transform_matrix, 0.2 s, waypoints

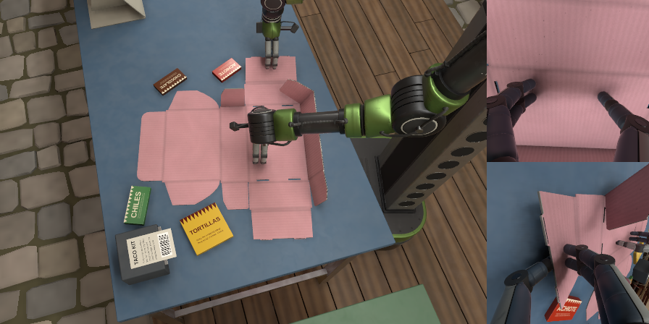R 447 -177 34, -2 59 -80, -3 80 59, 0, tips 0 -16 143, 12 2 146, -12 2 145. L 488 105 18, 1 0 -100, 1 -100 0, 93, tips 0 55 145, 12 -55 146, -12 -55 145. Base. Camera 531 677 1105, 0 -43 -90, -100 -1 0
right matrix: -0.999 -0.034 -0.025 0.447 -0.042 0.804 0.594 -0.177 0.000 0.594 -0.804 0.034; gripper: 0.000; thumb: 0.000 -0.016 0.143; index: 0.012 0.002 0.146; middle: -0.012 0.002 0.145
left matrix: 1.000 0.006 0.011 0.488 0.006 -1.000 0.003 0.105 0.011 -0.003 -1.000 0.018; gripper: 0.093; thumb: 0.000 0.055 0.145; index: 0.012 -0.055 0.146; middle: -0.012 -0.055 0.145
base: 0.000 0.000 0.000

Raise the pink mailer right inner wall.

right matrix: -0.999 -0.034 -0.025 0.447 -0.042 0.785 0.618 -0.172 -0.002 0.619 -0.786 0.049; thumb: 0.000 0.001 0.135; index: 0.012 -0.014 0.137; middle: -0.012 -0.011 0.138
left matrix: 1.000 0.000 0.001 0.482 0.000 -1.000 -0.001 0.105 0.001 0.001 -1.000 0.004; gripper: 0.089; thumb: 0.000 0.054 0.145; index: 0.012 -0.051 0.147; middle: -0.012 -0.051 0.147
